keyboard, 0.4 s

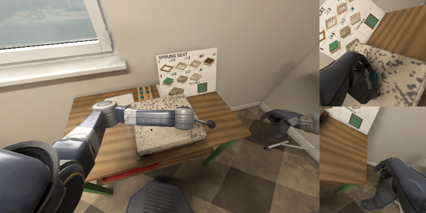R 464 446 253, -1 100 0, 13 0 99, 54, tips 15 0 124, 15 94 125, 6 44 75, -10 41 66, -21 39 59. L 130 528 337, 1 100 5, -29 5 -96, 10, tips 17 -28 107, 18 -63 109, 7 -44 64, -10 -41 57, -22 -41 53. Base. Head 11 50. Camera 611, 0 77 64, 100 0 0

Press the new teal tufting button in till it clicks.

R> x1 L> f4 z8 thumb -1 8 1 index -1 -8 1 ring 0 0 1
